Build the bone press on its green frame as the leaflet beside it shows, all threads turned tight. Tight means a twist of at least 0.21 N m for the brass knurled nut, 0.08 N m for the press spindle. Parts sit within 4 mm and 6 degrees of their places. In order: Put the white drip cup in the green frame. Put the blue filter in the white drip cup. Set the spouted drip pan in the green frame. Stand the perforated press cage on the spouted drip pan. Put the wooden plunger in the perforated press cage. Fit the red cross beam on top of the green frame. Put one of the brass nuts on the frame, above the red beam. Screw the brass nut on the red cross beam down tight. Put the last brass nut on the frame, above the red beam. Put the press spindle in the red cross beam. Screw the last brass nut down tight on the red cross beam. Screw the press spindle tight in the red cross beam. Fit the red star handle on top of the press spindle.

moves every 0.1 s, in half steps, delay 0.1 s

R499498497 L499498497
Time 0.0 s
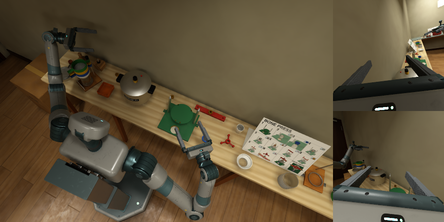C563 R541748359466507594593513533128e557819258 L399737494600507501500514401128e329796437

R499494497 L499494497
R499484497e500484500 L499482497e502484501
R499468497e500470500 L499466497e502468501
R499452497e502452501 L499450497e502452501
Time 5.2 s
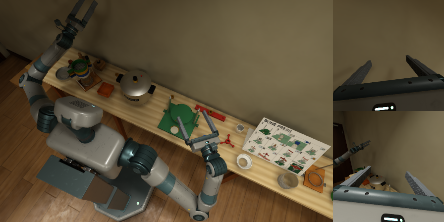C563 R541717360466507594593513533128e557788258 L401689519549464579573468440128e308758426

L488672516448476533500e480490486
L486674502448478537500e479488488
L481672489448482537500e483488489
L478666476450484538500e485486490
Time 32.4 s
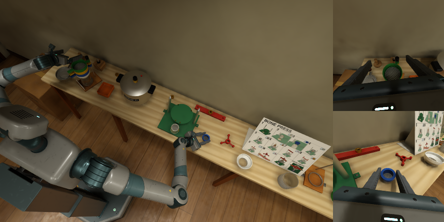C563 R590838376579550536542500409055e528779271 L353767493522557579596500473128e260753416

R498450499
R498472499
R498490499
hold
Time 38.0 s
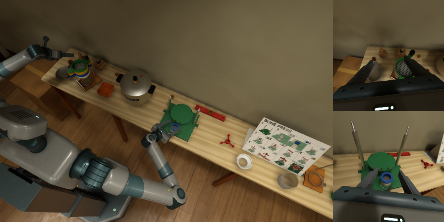C563 R530812389560551561571500430076e528778272 L330780503516580559598494482109e254745413

R536376531496488505500 L395634533439480506497
R538374532496488505500 L413650524440478509500
R539372530496488505500 L426658515442478510500
R539374530496488503500 L440658509446480511500
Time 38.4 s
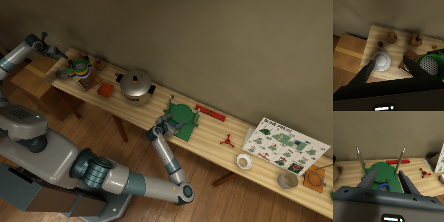C563 R536792394555554563576499435076e536765276 L313803509508595529600493496106e264752420

R537380529498488504500 L448654506452482512500
R533390527498488504500 L463638502464486509500
R529400523498490504500e516462526 L476616499479492507500
R522426515e511476523 L487578498488496505500
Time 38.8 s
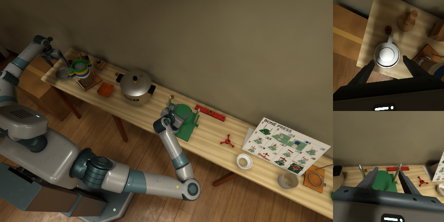C563 R542773399550556566580500440076e540755279 L305828511502600503600498507106e278759428

R510456507499496502500 L495542497
hold
hold
L501498498502500501500
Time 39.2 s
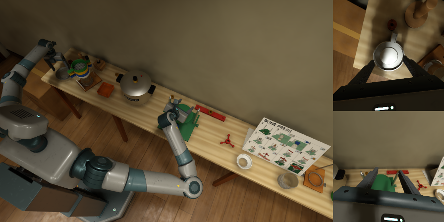C563 R544766401548558566581500442076e541754281 L303835511500600499600500508106e281761429

hold
hold
hold
hold
L499522497500498500500
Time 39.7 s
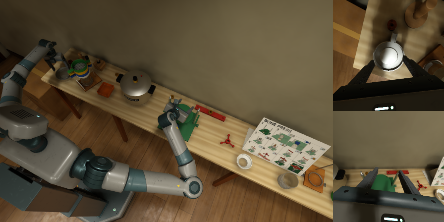C563 R544766401548557567581500442076e541754281 L304835511500600500600500508106e281761429

L502548496
L502566496500498500500
L502566496502498501497
L502558496
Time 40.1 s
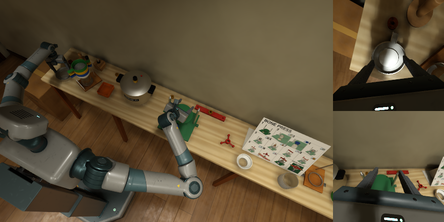C563 R544766401548557567581500442076e541754281 L304844511500600500600500509103e284765429

L499546497
L499528497
L499514497
hold
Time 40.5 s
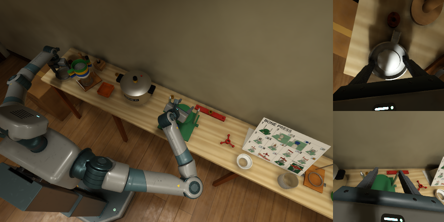C563 R544766401548557567581500442076e541754281 L304850511500600500600500510103e286767428

hold
hold
L499502497500500500460
L499502497500500500460
L499502497500500500460
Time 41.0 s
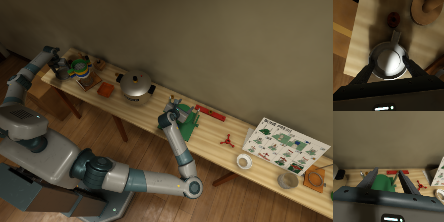C563 R544766401548557567581500442076e541754281 L304850511500600501600500510086e286767428

L499502497500500500490
L499502497500500500490
L499502497500500500490
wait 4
L499476497
L499450497
L499428497
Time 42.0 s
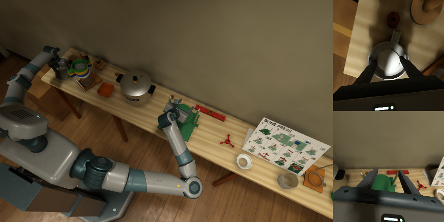C563 R544766401548558566581500442076e541754281 L304848511500600500600500509086e285766428

L499424497
L500442496
hold
hold
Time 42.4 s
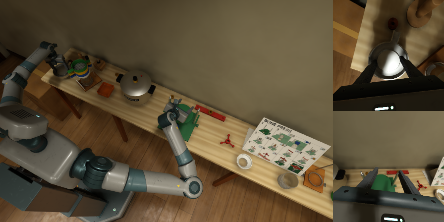C563 R544766401548557567581500442076e541754281 L304839510500600500600500510086e282763428

R501500498
hold
hold
L492484480500488500500
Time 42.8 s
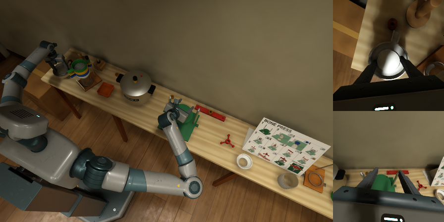C563 R544766401548557567581500442076e541754281 L304838511500600500600500510086e282763428

L482476460500476500500
L468468433500460500500
L458468413500448500500
L452466399500438500500
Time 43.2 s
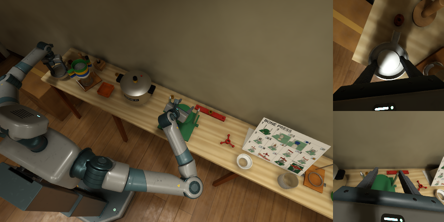C563 R544766401548557567581500442076e541753281 L300835502500600501596500528086e271762421

L451466391498434499500
L450464389498432499500
L450464389498432499500
L450464389498432499500
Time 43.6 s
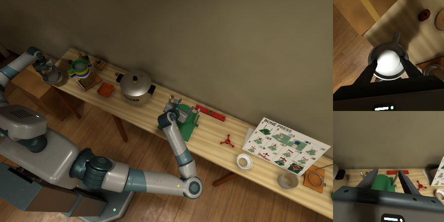C563 R544766401548557567581500442076e541754281 L291830485499600501579500562086e253754409

L449464390498432499500
L450464393498434499500
L452466397498436499500
L461470412498446499500
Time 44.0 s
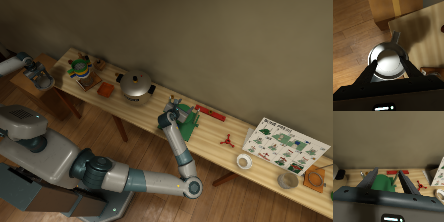C563 R544766401548557567581500442076e541754281 L283825468500600501550500586086e240734398

L470474430498458499500
L482482455498472499500
L490488475
hold
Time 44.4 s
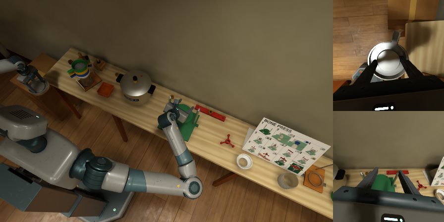C563 R544766401548557567581500442076e541754281 L279822459500600500533500594086e237718395

hold
L499496497
hold
B500498500
B502491500
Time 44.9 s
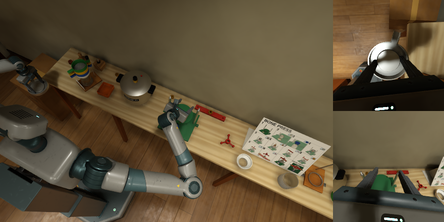C563 R544766401548557567581500442076e541754281 L279822459500600500532500595086e238718394

B503482500
B505472500
L507490495501500503500 B507463500
B509455500
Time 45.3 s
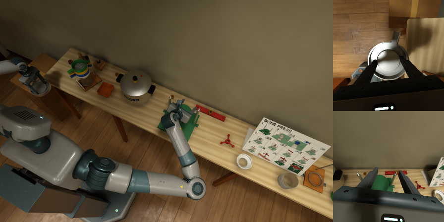C563 R552766399548557566581500442076e552754277 L287823456500600499532500595086e249718391

L504494497 B510448500
B510442500
B511438501
B512435501
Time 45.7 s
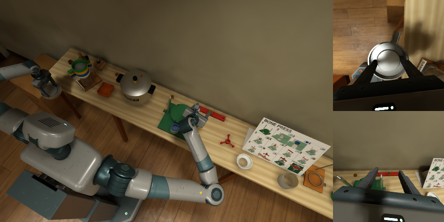C563 R576766393548557566581500442076e576754271 L311822450500600499532501595086e273718385

B513433500
B512433500
B512434500
B512436500
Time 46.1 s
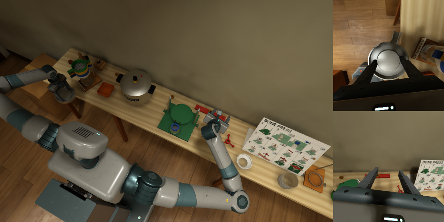C563 R604766385548558567581500442076e605754264 L339822442499600500532501595086e301718377

B511440500
B510445500
B509452500
B508459500
